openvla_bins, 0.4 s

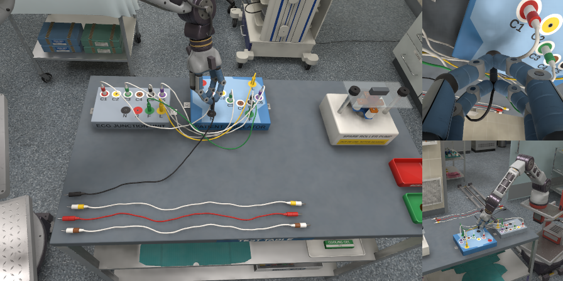R -6 -132 885, 12 79 60, 84 -41 36, 0, tips 18 -4 147, 18 6 147, -18 9 147, -18 -7 147. Base. Camera 767, 8 -54 -84

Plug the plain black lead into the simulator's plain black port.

127 132 135 128 128 128 0 128 128 128 128 128 128 128 128 128 128 128 128 128 128 128
